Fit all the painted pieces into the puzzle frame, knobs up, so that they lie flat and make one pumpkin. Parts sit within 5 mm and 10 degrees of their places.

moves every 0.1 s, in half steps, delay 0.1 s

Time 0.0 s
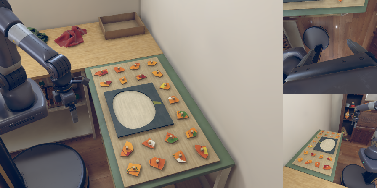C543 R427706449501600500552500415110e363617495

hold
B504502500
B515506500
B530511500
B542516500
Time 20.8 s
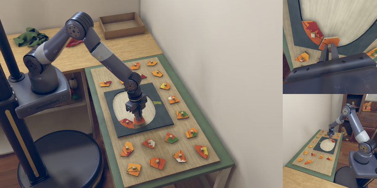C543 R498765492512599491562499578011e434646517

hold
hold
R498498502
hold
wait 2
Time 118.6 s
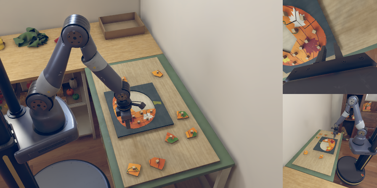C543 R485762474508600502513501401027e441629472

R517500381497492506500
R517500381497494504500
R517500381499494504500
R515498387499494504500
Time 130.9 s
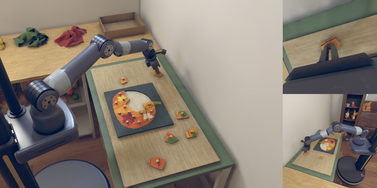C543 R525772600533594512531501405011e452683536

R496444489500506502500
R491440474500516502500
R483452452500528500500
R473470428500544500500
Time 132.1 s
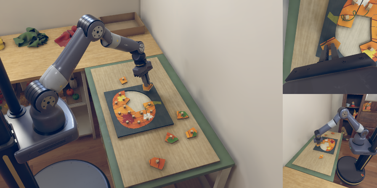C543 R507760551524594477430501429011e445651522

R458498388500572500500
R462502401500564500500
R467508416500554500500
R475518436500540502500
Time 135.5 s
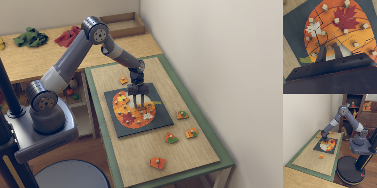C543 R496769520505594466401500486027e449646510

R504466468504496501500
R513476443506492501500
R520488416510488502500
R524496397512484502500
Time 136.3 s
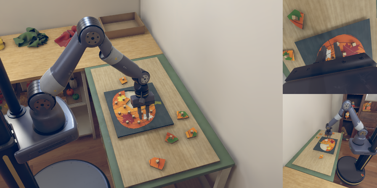C543 R504763490508598479405501470027e450638488

R529498381511482504500
R527498379511482504500
R529500381511482506500
R526500383511482506500
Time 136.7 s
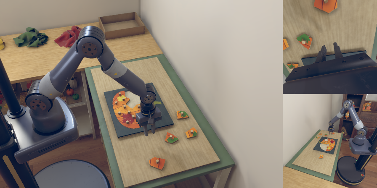C543 R512762460506599491410501456027e454640466

R525500391511482506500
R522506406509484506500
R518516428507488505500
R511522455504492503500
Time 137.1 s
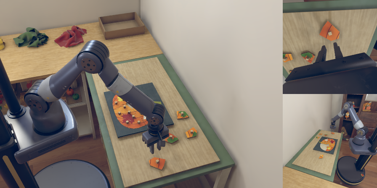C543 R517764438502600499416501446027e458647453

R504522476
R502516490
R498506498500500500500
R498500502
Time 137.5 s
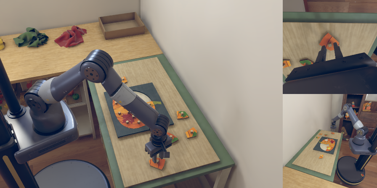C543 R519768433501600500417501444027e460650450

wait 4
R500498502
hold
hold
R498500502
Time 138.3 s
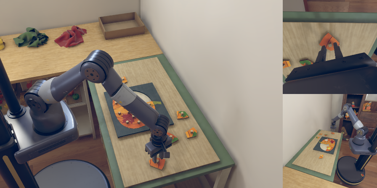C543 R519768433501600500417501444027e460650451

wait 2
R498510500
R498522500
R498524500
R500518500
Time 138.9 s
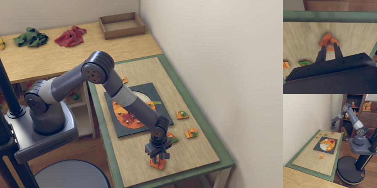C543 R518771433501600500417501444027e462652450

hold
hold
hold
R498498500500500500473
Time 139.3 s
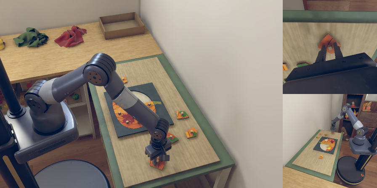C543 R519773433501600500417501444027e462653450

hold
hold
hold
hold
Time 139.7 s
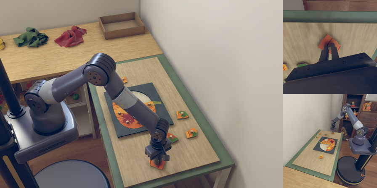C543 R519773433501600500417501444011e462653450

hold
R497484504
R497456506500498500500
R493442517500490500500
R487446538500482500500
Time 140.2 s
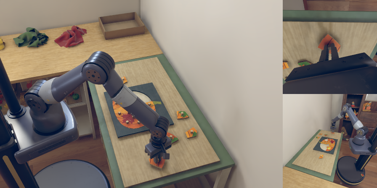C543 R518769434501600500418501443011e460650451

R479462565500470500500
R473480590500456500500
R466494612500446500500
R463500621500440500500
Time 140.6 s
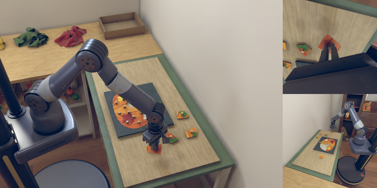C543 R514760447501600500432501426011e455642459

R460500627502438500500
R462498625502438500500
R462498627500438500500
R460498627500438500500
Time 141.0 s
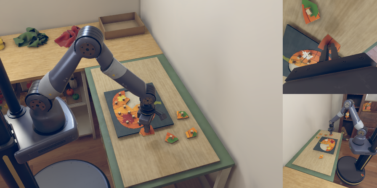C543 R505760477501600500478500403011e450636477

R460500627502438500500
R462500625502438500500
R462500625502438500500
R462498627500438500500
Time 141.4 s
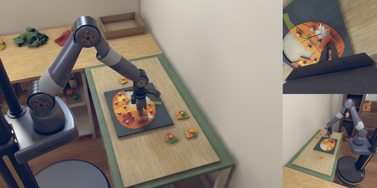C543 R497761505501600500525500403011e446635491

R462498625500438500500
R462500623502438502500
R466502616502444502500
R471504600502452500500
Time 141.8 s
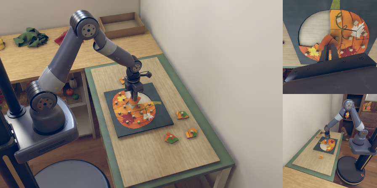C543 R488761533500600500566500425011e442637505

R477512577502462500500
R483524556502472500500
R490528533500484500500
R495524513500492498500
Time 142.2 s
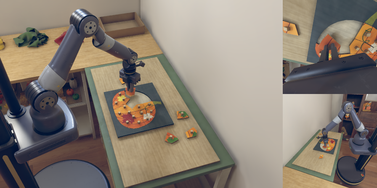C543 R483765548500600500583500444011e441641514

R498516502
hold
hold
hold
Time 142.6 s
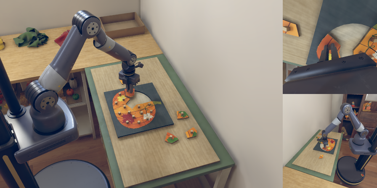C543 R483768549501600500584500446011e442643515

hold
hold
R501498496
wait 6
R498502498
R498504498
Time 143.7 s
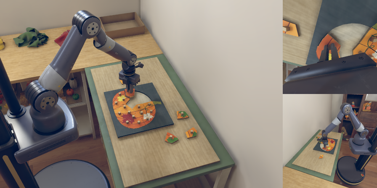C543 R483767549501600500584500446011e442643514

R498508498
R498510498
R498510500
R496506501
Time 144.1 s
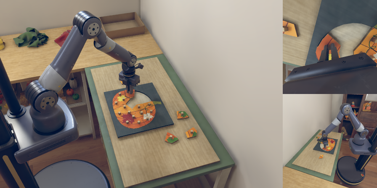C543 R483770549501600500584500445011e443644515

R496504501
R496504499
hold
R498502498
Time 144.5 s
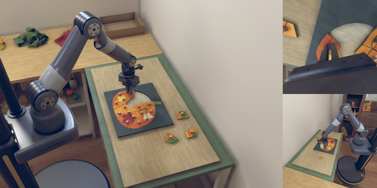C543 R482771549501600500584500446011e443644516

hold
hold
R498502498500500500516
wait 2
R500498500
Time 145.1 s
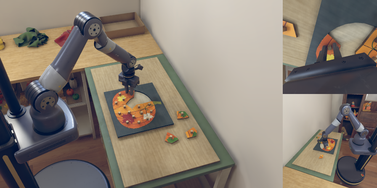C543 R482771549500600500584500445027e443645516

R500486498
R501468494
R507458483502498500500
R518462469502496500500
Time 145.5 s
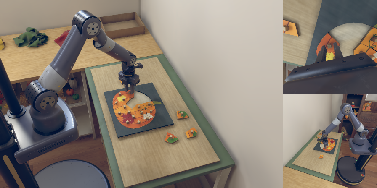C543 R483767549501600501584500446027e442643515

R534474448500492500500
R549488426500488500500
R561496406500486500500
R569498393500484500500
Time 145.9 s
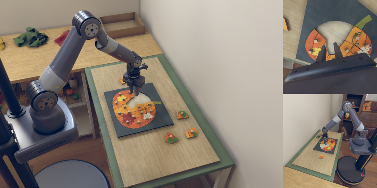C543 R493763533500600501588500453027e446639504

R572498390500482500500
R574498388498482500500
R572500388498482500500
R572500388498482498500
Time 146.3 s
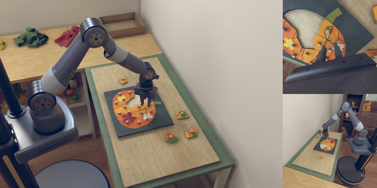C543 R510762509500600501594500465027e454642491

R572498388500482498500
R572498388500482500500
R571500393498484500500
R566500399498484500500
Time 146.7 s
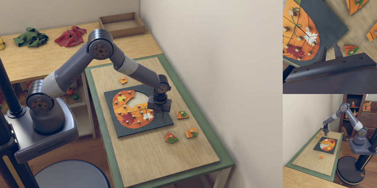C543 R526762485500600501598500478027e462648478

R555506415500486498500
R543516433500490498500
R527522456498494500500
R512522478498496500500
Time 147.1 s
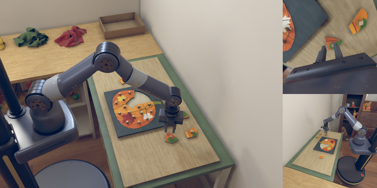C543 R536766470500600501599500486027e468656470

R505516493
R500506498
hold
hold
hold
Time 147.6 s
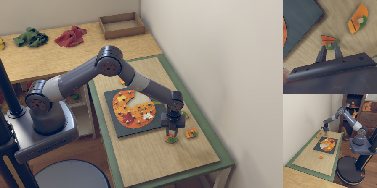C543 R537768469501600501599500487027e469658470

hold
hold
R498498502
R497498504
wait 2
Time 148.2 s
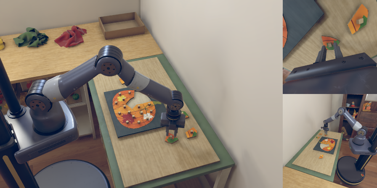C543 R536768470501600500599500487027e469657470

hold
R498510500
R498522502
R498524502
R498516500
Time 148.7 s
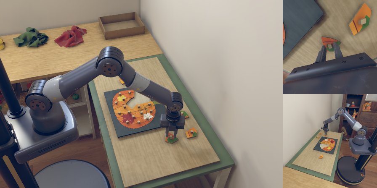C543 R536772470500600501599500487027e470660470

R498506500
R498502500
hold
hold
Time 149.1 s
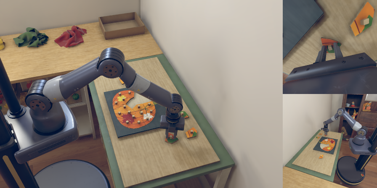C543 R536773470501600501599500487027e470660470

R498498500500500500473
hold
hold
hold
hold
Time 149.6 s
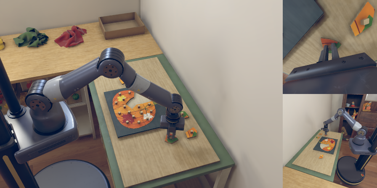C543 R536773470500600500599500487011e470660470

hold
R498494500
R497470504
R494446509
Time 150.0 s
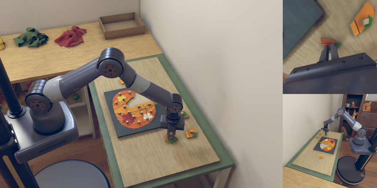C543 R536770470500600501599500487011e469659470

R485442524500498500500
R474452542500496500500
R463470568500494500500
R452488591500492500500
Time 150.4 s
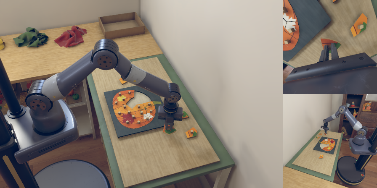C543 R531761479501600500599499489011e464650475

R445498608500490500500
R442498611500490500500
R440498613502490500500
R440498613502490500500
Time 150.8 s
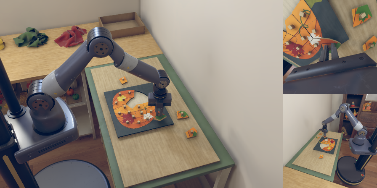C543 R521760500501600500600499496011e459646485

R442498613500490500500
R442498613500490500500
R442498611502490500500
R443498607502490500500
